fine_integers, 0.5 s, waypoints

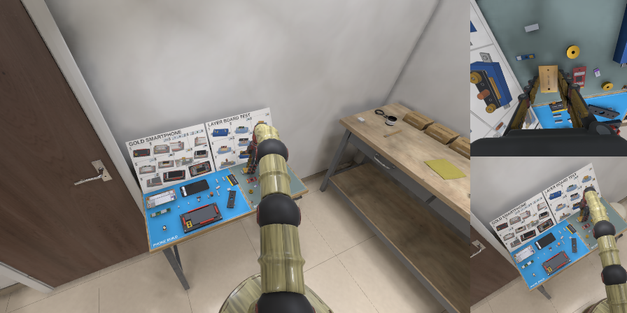R 652 -512 29, 6 18 -98, -89 45 3, 42. Camera 43 129 992, 54 -47 -70, -65 -76 0
65194,-51220,2868,-15576,25470,1825,4209

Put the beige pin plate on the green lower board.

65125,-51199,2942,-15572,25467,1802,3555
